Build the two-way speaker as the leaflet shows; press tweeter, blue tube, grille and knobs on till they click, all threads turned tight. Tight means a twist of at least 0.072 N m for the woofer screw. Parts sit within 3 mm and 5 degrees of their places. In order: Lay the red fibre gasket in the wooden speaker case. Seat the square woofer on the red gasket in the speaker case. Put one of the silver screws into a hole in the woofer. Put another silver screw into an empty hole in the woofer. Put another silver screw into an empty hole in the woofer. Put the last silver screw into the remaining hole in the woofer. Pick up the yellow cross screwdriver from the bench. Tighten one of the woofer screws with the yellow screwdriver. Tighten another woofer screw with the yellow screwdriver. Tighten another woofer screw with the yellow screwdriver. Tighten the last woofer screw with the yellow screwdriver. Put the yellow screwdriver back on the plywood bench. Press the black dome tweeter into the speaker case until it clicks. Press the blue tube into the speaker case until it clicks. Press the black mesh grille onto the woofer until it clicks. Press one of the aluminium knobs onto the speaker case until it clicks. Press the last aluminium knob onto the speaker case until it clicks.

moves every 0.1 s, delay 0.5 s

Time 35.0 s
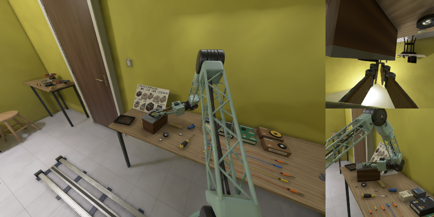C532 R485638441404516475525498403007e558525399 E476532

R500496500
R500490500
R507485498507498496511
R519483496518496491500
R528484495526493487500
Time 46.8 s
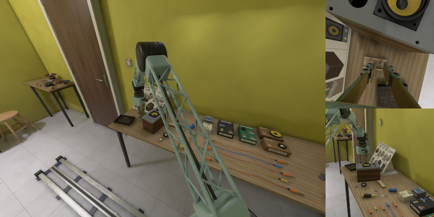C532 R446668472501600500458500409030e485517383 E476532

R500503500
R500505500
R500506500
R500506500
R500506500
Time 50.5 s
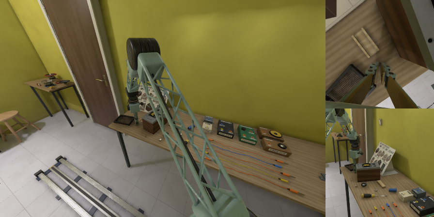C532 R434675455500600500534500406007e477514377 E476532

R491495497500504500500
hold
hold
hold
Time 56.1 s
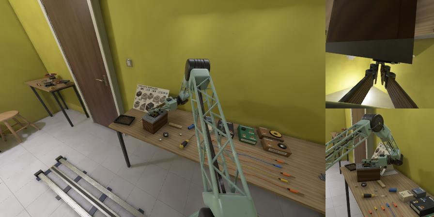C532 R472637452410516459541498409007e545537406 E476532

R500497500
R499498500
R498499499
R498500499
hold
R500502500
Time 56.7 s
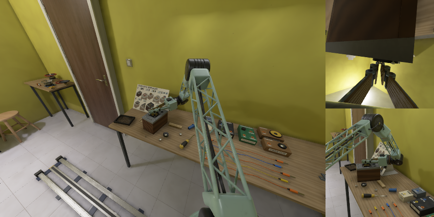C532 R472637451410516459541498409007e545537406 E476532

R500504500
R500505500
R500504500
R500503500
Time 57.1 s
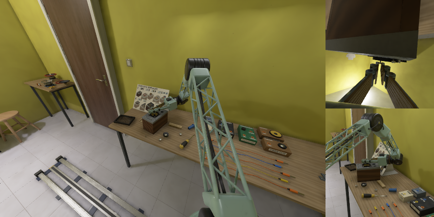C532 R471636451410516459541498409007e545536406 E476532

hold
hold
hold
R500500500500500500511
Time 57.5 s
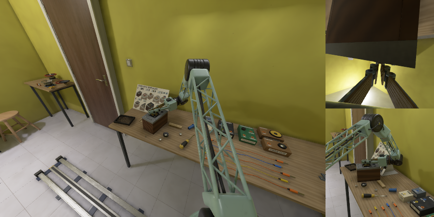C532 R471638451410516459541498409007e545537406 E476532

hold
hold
hold
hold
hold
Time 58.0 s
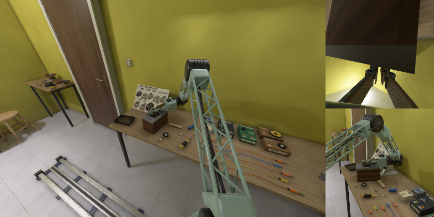C532 R471638451410516459541498409007e545538406 E476532

R500496500
R500489500
R496484494505498497504
R490483485514495492500
R484484474519492487500
R481489466518492484500
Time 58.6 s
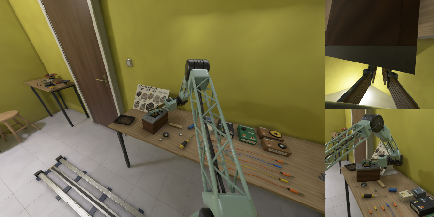C532 R471638451410516459541498409019e545538406 E476532

R477494462516493483500
R477505462516493479500
R480518464518492475500
R485526470519490475500
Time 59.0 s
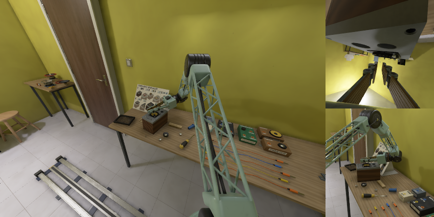C532 R469633448412524458544505410022e542527401 E476532

R491529477520488476500
R495531484520486478500
R497530488520484479500
R500530493519481481500
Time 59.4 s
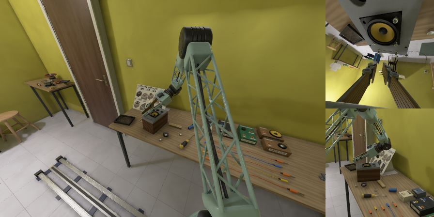C532 R460631432426554460555515418023e530501383 E476532

R502528495518479482500
R505528499516477484500
R505527500514475485500
R507526502511474485500
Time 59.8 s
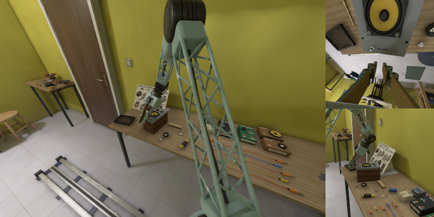C532 R455644421455584471573516434023e514487367 E476532

R508524502509474485500
R508520503507479488500
R506514503505484491500
R504508502503491494500
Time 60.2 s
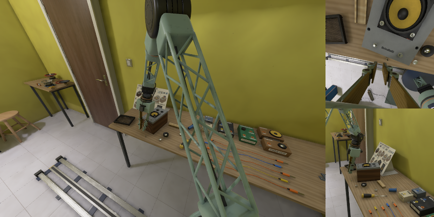C532 R456656419484598486593510464023e500485359 E476532

hold
hold
hold
hold
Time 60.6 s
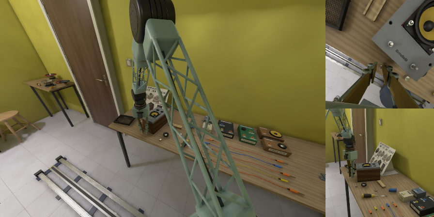C532 R459667420505600497600495500023e489489358 E476532

hold
hold
R501501500
hold
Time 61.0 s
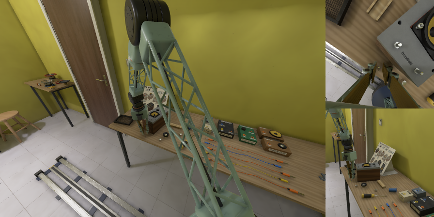C532 R460669420510599500599490508023e486490358 E476532

hold
hold
R501511499500498500493
R502521499500497500500
R502517500
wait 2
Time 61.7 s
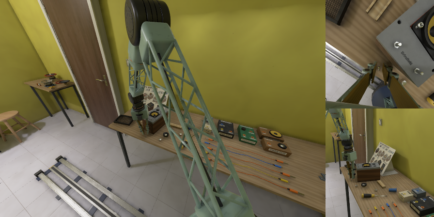C532 R460669420510599500599490508023e486490358 E476532

hold
R500501500501500500484
hold
R500501500500500500500
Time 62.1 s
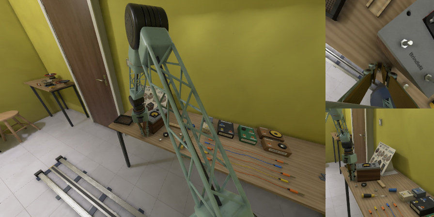C532 R461674420510599501599490511016e484493361 E476533

R499501501
hold
hold
hold
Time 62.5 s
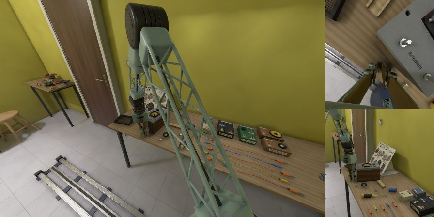C532 R461675420510599501599490511015e484493361 E476532

hold
hold
hold
R500490500
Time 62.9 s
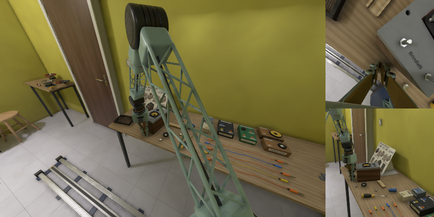C532 R461675420510599501599490511008e484493361 E476532

R499478500500500499500
R495466497501502491500
R491460495503505482500
R490453496508508476500
R492448500513510474500
R494446506517513476500
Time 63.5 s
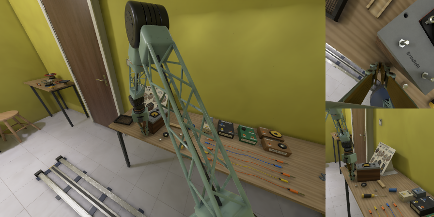C532 R461672420510599501599489511008e485492360 E476533

R496446513521516477500
R502454522524518479500
R507464531526519481500
R512476538527519483500
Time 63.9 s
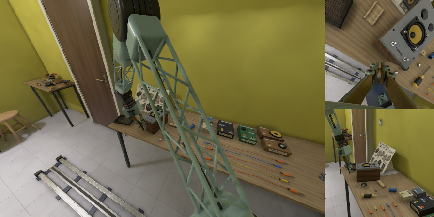C532 R457653419534594507594466500008e478487350 E476532

R515485541527518483500
R517495542528516483500
R519502541530514483500
R519509539531512484500
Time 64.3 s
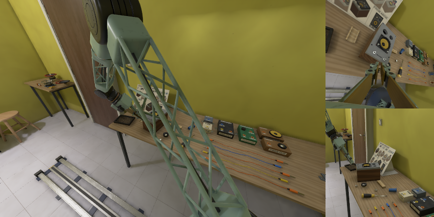C532 R457631426562575521577447464008e466489342 E476532

R518514537530511485500
R517517533528508487500
R517518528526506488500
R512514518519503491500
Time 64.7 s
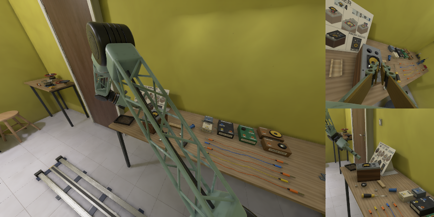C532 R464626443582551524550455426008e456505353 E476532

R504510508
R500505501
hold
hold
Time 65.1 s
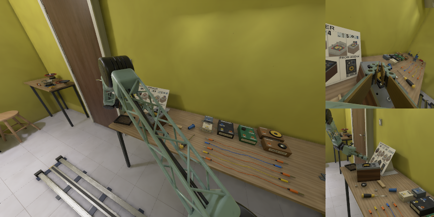C532 R471631458594524524528484405008e449530369 E476532

hold
hold
hold
R500502499
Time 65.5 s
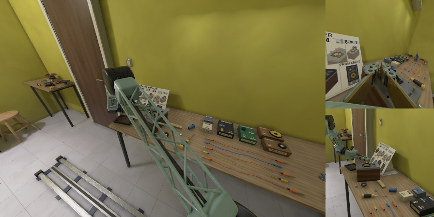C532 R473635462596515525526494404008e447541374 E476532

R499503499
R499504500
R500504500
R500504500
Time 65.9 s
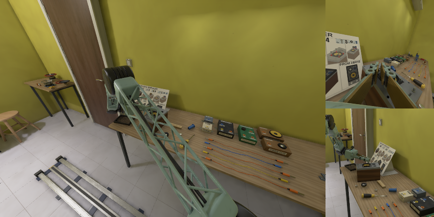C532 R473635462596516525526494404008e447541374 E476532

R500504500
R500504500
R500503500
hold
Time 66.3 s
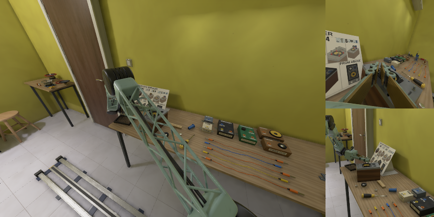C532 R473637462596516525526494404008e447542374 E476532

hold
R500500500500500500511
hold
hold
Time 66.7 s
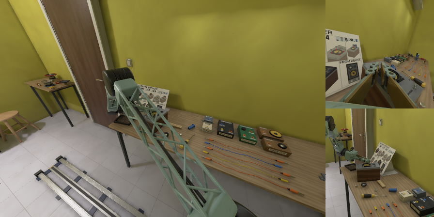C532 R473638462596516525526494404008e446543375 E476532

hold
hold
R500495500
R501489500500500500531
R507483495496500505500
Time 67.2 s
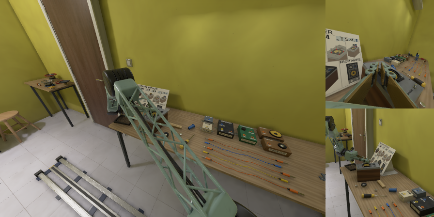C532 R473638462596516525526494404013e446543375 E476532

R516481489490500511500
R522479485487500516500
R525483483485500518500
R527486480483499518500
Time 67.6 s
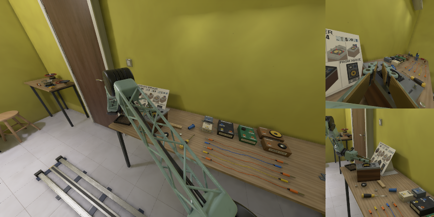C532 R473638462596516525526494404019e446543375 E476532

R528488479483499518500
R531493476483499520500
R534497473483498521500
R537502470484497523500
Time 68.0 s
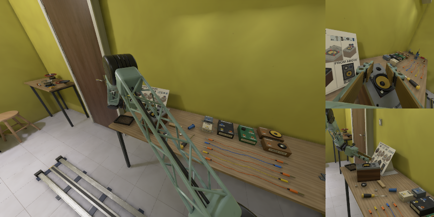C532 R479630458592530523528486405050e455524369 E476532

R539510466484496525500
R541517462485496526500
R539522460488496526500
R537527459490497525500
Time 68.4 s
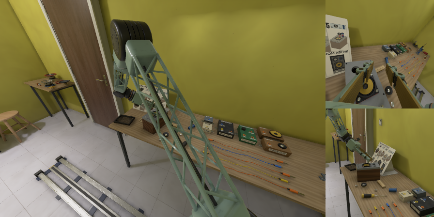C532 R492625448580557515537471412050e473499361 E476532

R535530458493498524500
R533533459495498522500
R532533458497499519500
R529535459499500517500
